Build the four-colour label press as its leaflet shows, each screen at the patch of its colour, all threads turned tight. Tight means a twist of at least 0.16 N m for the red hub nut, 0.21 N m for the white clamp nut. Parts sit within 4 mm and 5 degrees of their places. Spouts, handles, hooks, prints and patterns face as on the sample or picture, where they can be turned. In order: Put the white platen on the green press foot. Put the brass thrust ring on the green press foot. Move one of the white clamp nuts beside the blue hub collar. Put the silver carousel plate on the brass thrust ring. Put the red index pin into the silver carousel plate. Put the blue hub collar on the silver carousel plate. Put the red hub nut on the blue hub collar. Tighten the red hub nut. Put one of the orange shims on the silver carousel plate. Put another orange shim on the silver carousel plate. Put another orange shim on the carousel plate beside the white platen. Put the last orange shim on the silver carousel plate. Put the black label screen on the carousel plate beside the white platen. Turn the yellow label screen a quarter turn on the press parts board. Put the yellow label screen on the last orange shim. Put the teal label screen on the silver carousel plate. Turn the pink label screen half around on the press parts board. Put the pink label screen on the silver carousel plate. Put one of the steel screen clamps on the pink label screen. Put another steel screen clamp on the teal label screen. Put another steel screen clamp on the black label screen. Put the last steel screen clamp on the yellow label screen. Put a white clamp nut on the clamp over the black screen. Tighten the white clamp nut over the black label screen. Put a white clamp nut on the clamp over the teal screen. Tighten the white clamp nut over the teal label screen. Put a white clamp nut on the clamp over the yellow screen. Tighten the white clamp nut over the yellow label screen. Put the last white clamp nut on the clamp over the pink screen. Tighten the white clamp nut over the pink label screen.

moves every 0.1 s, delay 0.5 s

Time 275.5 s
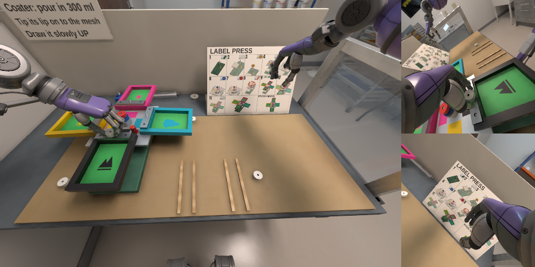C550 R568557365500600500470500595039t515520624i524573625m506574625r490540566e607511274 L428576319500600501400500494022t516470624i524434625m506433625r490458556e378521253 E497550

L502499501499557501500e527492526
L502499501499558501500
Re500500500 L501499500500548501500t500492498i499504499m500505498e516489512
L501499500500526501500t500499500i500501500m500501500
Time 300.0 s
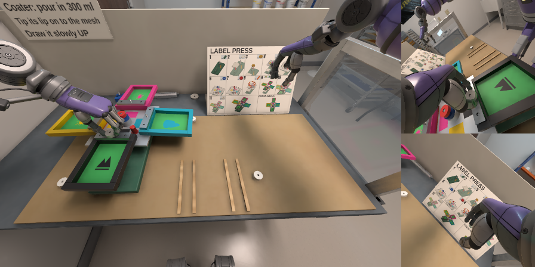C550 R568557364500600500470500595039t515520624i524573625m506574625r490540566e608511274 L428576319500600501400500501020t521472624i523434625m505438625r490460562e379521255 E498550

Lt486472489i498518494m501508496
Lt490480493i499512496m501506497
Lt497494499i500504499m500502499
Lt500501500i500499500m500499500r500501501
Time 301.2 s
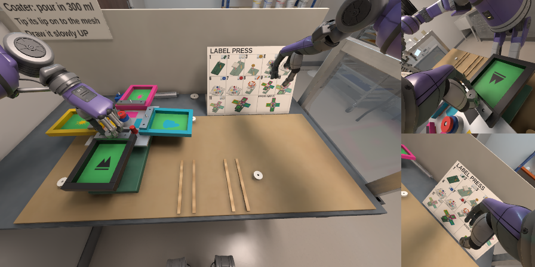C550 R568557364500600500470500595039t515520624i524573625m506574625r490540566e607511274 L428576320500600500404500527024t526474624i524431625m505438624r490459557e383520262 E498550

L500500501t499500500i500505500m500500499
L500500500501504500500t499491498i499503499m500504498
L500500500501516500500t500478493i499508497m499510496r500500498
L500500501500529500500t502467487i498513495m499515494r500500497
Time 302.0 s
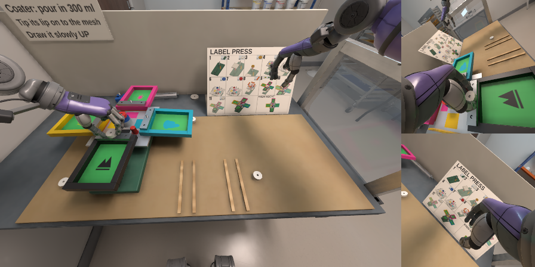C550 R568558365500600500470500595039t515520624i524573625m506574625r490540566e608512274 L428577319500600500408500460024t517474625i524435625m506435625r490460566e375522245 E497550

L501499499499521500500t492469487i497518494m501511495r500499497
Lt488471488
Lt486472488i498518494m501508496r500499497
Lt485472489
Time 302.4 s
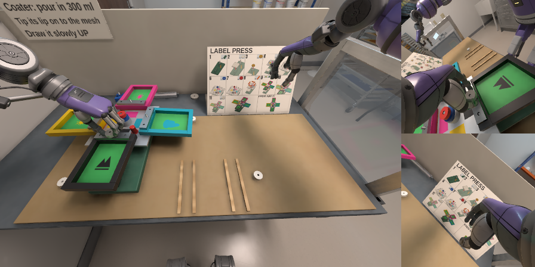C550 R568557364500600500470500595039t515520624i524573625m506574625r490540566e607511274 L428576319500600501400500508019t523471624i524435625m504439624r490460562e379520255 E497550

Lt489480493i499512496m501506497
Lt496494499i499504499m500502499r500500501
Lt501500500i499499500m500499500
Lt500501500i500499500m500498500
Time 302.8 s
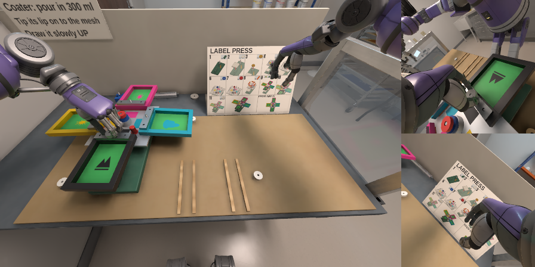C550 R568557364500600500470500595039t515520624i524573625m506574625r490540566e607511274 L428576320501600500405501532018t526470624i523434625m504441624r490459558e383520262 E497550

Lt500501500i500498500m500498500
Lt499502500i500497500m500498500
Lt497506500i500494500m500491500r500501502
Lt492507500m501488501r500501505
Lt492505500i500498500m502491501r500501506
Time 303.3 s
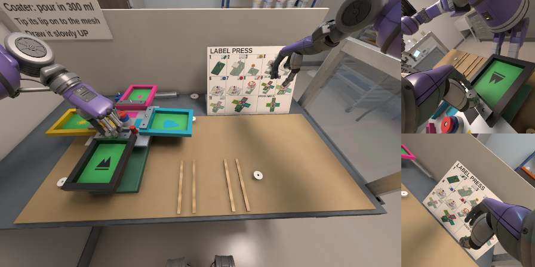C550 R568557364500600500470500595039t515520624i524573625m506574625r490540566e607511274 L428576320501600500405501532021t527472624i523433625m504440624r490458558e383520263 E497550

Lt493502500m502497501r500500505
L500498500t496500500m501500500
L500490500t497500500r500500502e500494500
Re501502499 L502483500t498503500i500497500m500497500e501491497
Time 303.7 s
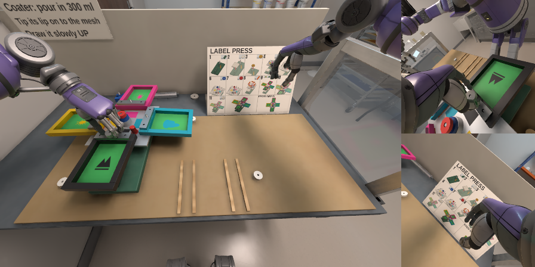C550 R568557365500600500470500595039t515520624i524573625m506574625r490540566e607511274 L428576319500600500406500533031t525476624i523428625m504433624r490459559e383520263 E497550

L510485498500496500500
L521493495500492500500
L536498494500489500500
L545505492500487500500
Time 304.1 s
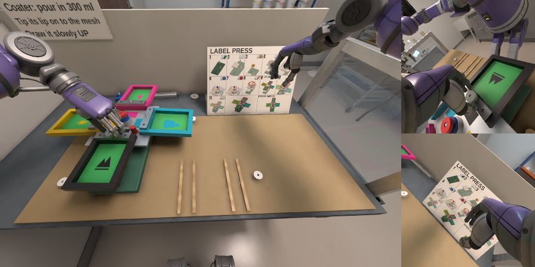C550 R568557365500600500470500595039t515520624i524573625m506574625r490540566e607511274 L428576319500600500406500533038t516480624i523427625m506427625r490459565e383520263 E497550

L551508490500485500500e502495502
L554510489500483500500e504492505
L555511490500482500500
L555512490500482499500
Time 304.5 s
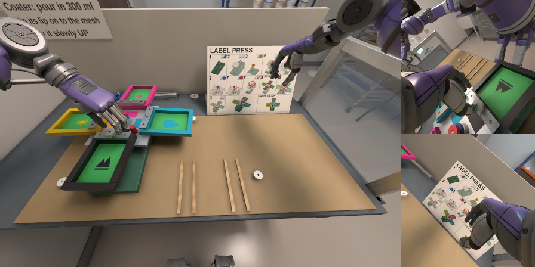C550 R568557364500600500470500595039t515520624i524573625m506574625r490540566e608511274 L434570318500600500403500525043t515482624i523424625m506424625r490460566e383517261 E497550

L554513490501482499500e517488520
L554513490501481499500
L552512490501481499500
L550512490500482500500
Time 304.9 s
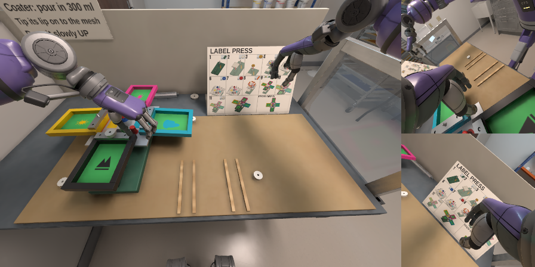C550 R568557365500600500470500595039t515520624i524573625m506574625r490540566e607511274 L456574314499600500400499503043t515482624i523424625m506424625r490460566e384516263 E497550

L550513490500483500500e535500533
L551514490500483499500e533522534
L551514491501482499500
L553514491501481499500
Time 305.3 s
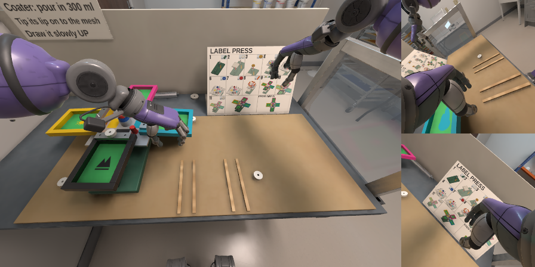C550 R568557365500600500470500595039t515520624i524573625m506574625r490540566e607511274 L478579310499600500403499477043t515482624i523424625m506424625r490460566e391511271 E498550

L555515491501481499500
L555515491501481499500e563525527
L555515490501481500500e567523522
L553516490501482500500e569522514
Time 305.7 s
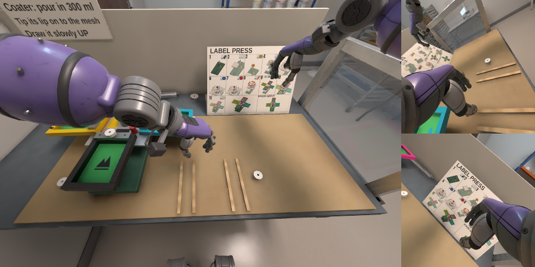C550 R568557364500600500470500595039t515520624i524573625m506574625r490540566e607511274 L499584306499600499411499454043t515482624i523424625m506424625r490460566e405510284 E497550

L550517491500484500500e566522506
L547516492501486499500e558525500
L537514493501489499500e543532496
L525511495500492500500e528532494
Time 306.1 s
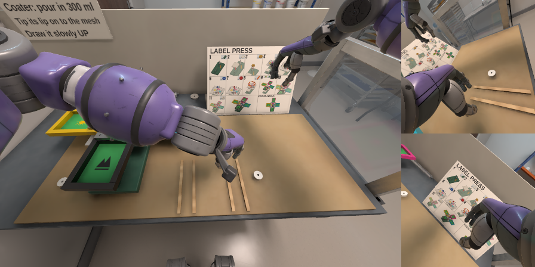C550 R568557365500600500470500595039t515520624i524573625m506574625r490540566e607511274 L521591302500600500427500432043t515482624i523424625m506424625r490460566e428520298 E497550

L513507497500495500500e513521496
hold
hold
hold
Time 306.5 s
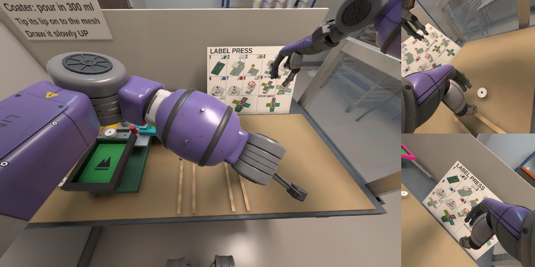C550 R568557364500600500470500595039t515520624i524573625m506574625r490540566e607511274 L542597298500600500444500417043t515482624i523424625m506424625r490460566e455530301 E498550

L499508501e499512498
L500515502500499500500e498523496
L500516501e498524495
L500512500t500497500i500503500m500503500e498518496
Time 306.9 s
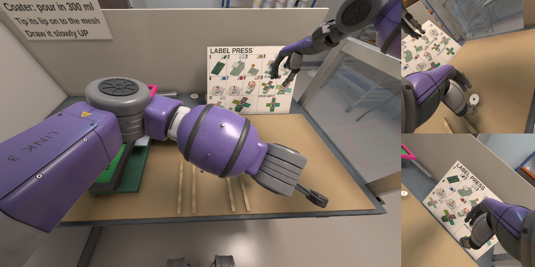C550 R568557364500600500470500595039t515520624i524573625m506574625r490540566e607511274 L547600297500600500449500414043t515482624i523424625m506424625r490460566e463539299 E497550

L499510500t500491500i500508500m500509500e498515496
L499509500t500488500i500512500m500512500e498514496
L500505500t500495499i500502499m500502499e499508497
Lt501485496i499507498m500506497r500500498e500503499
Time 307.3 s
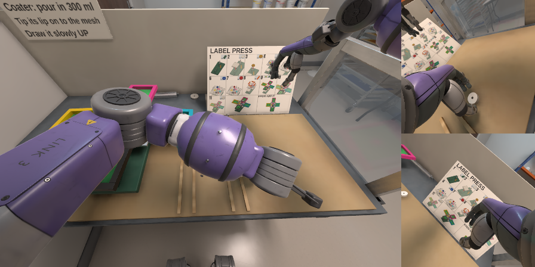C550 R568557364500600500470500595039t515520624i524573625m506574625r490540566e608511274 L547603297500600500450500414043t515482624i523424625m506424625r490460566e462543299 E497550

Lt503475491i499512496m500511495r500500497
Lt503470488i498517495m499515494r500500497
Lt503472489i498517495r500500497
Li498518495m500513495r500500497
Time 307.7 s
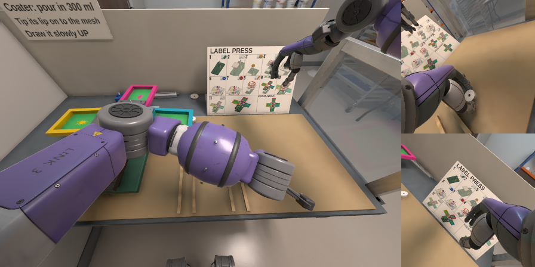C550 R568557365500600500470500595039t515520624i524573625m506574625r490540566e608511274 L546608297500600500450500414025t515474624i523433626m506434625r490460566e461550297 E497550

Lt503472489r500500497
Lm500511496r500499497
Lr500499497
hold
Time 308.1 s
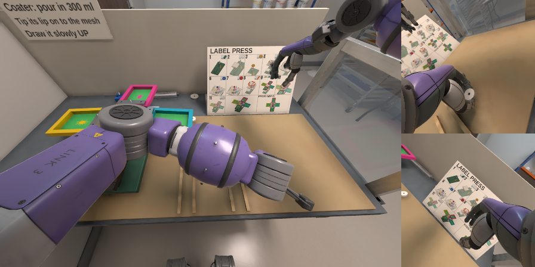C550 R568557364500600500470500595039t515520624i524573625m506574625r490540566e607511274 L546608297500600500450500414020t515469623i524432625m505436624r490460563e461551297 E497550

L500499500t505472488m500512495r500499498
L499492501500499500500e499504499
L495483502500497500500e497505499
L484478504500492501500e491495503
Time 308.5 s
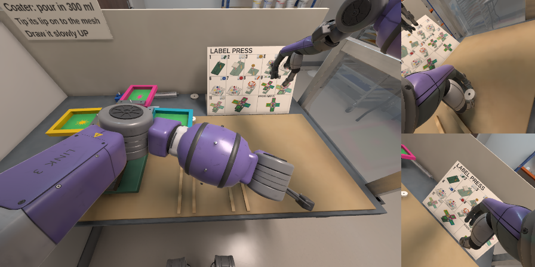C550 R568557365500600500470500595039t515520624i524573625m506574625r490540566e607511274 L546608297500600500450500414020t514470623i525433625m506436624r490459559e461551297 E497550

L472476507500487501500e484488505
L463475510500483500500e477488505
L456475512500480500500e473491504
L453476512500479500500t505472489i496518494r500499499e472493502
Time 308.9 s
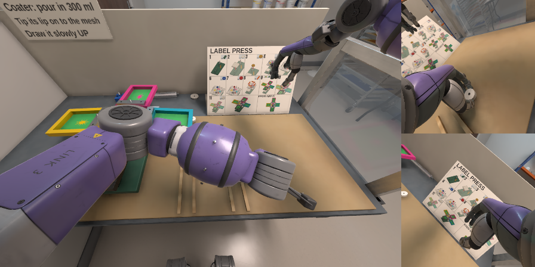C550 R568557364500600500470500595039t515520624i524573625m506574625r490540566e607511274 L546605297500600500450500413020t514469623i525433625m506436624r490458557e461551297 E497550

L453477512500478500500e472484503
L452477512500477501500e472468505
L451477513500476501500e472456504
L452478513500476501500e471453501
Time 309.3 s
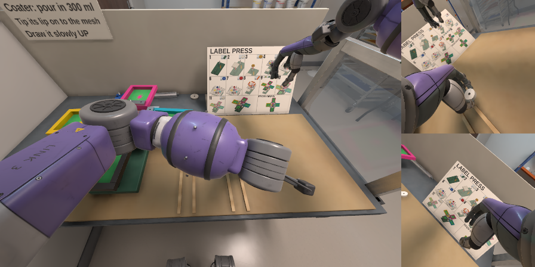C550 R568557365500600500470500595039t515520624i524573625m506574625r490540566e607511274 L534595301500600500469500405020t515469623i525433625m506436624r490458557e454549298 E497550

L450478513500475501500e470451497
L451480513499476500500e472451491
Re500500500 L451480513499476500500e470451487
L451480513500478500500e472454483
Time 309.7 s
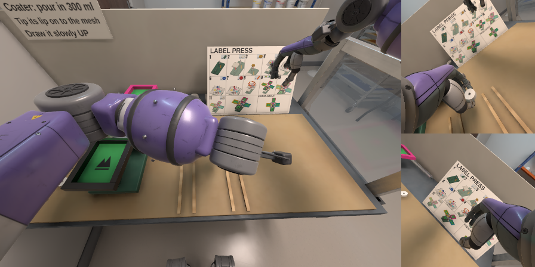C550 R568557364500600500470500595039t515520624i524573625m506574625r490540566e608511274 L514585306501600501500501400020t516470623i524433625m506437624r490457556e442541300 E497550

L452482512500479501500e472458480
L453481513500480501500e471468479
L457486511499482500500e473488482
L467490509500486500500e479495487
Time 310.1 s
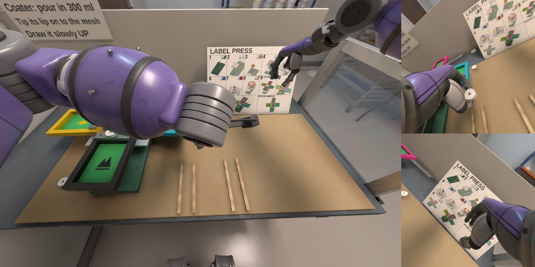C550 R568558365500600500470500595039t515520624i524573625m506574625r490540566e607512274 L493577312501600501535500406020t516470623i524433625m506437624r490457556e429522298 E497550

L479496506500490501500e489493492
L489499503
hold
hold
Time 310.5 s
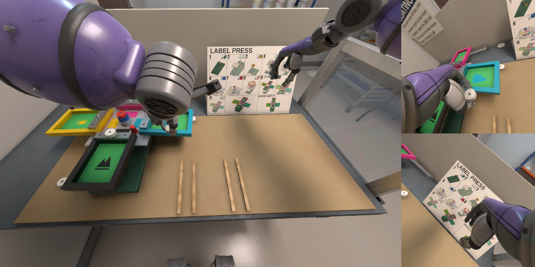C550 R568557364500600500470500595039t515520624i524573625m506574625r490540566e607511274 L473569316501600501561500421020t516470623i524433625m506437624r490457556e417504290 E497550

Lt502472489m500510496
B501501500
B508505500
B520513500
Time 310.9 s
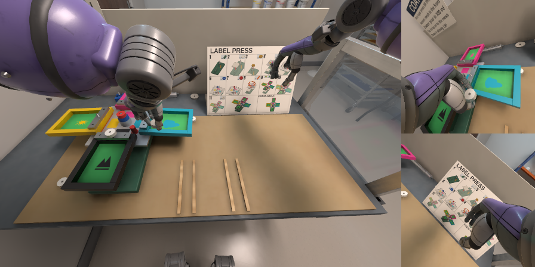C550 R568557364500600500470500595039t515520624i524573625m506574625r490540566e607511274 L465567318500600501570500429020t516470623i524433625m506437624r490457556e411502286 E497550

B532522501
B540527501
B541528501
B536524500
B525516500
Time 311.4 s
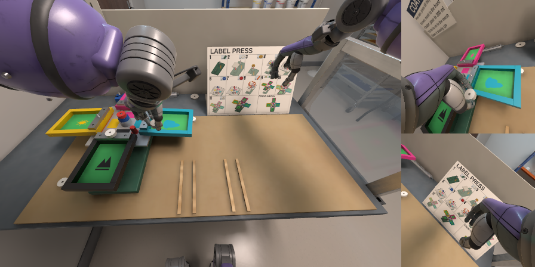C550 R568557365500600500470499595039t515520624i524573625m506574625r490540566e607511275 L465567318500600501570501429020t515470623i524433625m506436624r490457556e411502287 E497550

hold
hold
hold
hold
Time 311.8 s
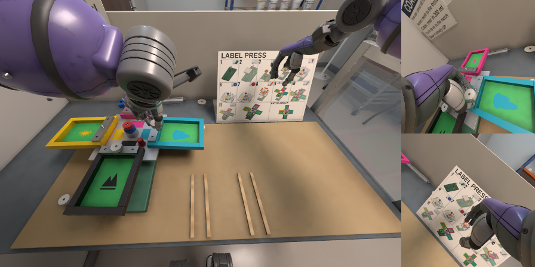C550 R568557364500600500470500595039t515520624i524573625m506574625r490540566e608511273 L465567318500600501570500429020t515470623i524433625m506436624r490457556e411502286 E498550

hold
hold
hold
hold
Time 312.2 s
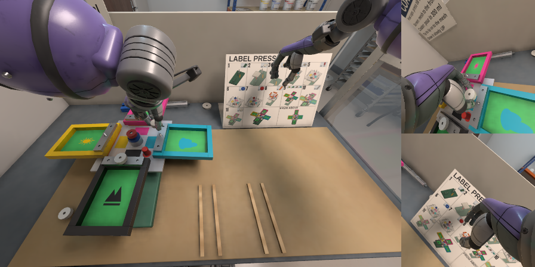C550 R568557364500600500470500595039t515520624i524573625m506574625r490540566e608511273 L465567318500600500570500429020t515470623i524433625m506436624r490457556e411502286 E498550

L500505499501500500500
L500510499
L501512499502500500500
L501510498
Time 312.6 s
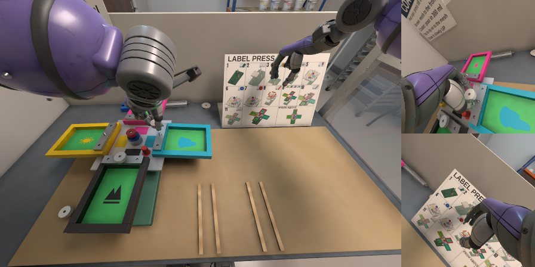C550 R568557364500600500470500595039t515520624i524573625m506574625r490540566e608511274 L465567318500600501570500429020t515470623i524433625m506436624r490457556e411502286 E498550

L500506499i497519493m500511495
hold
L500500500
hold
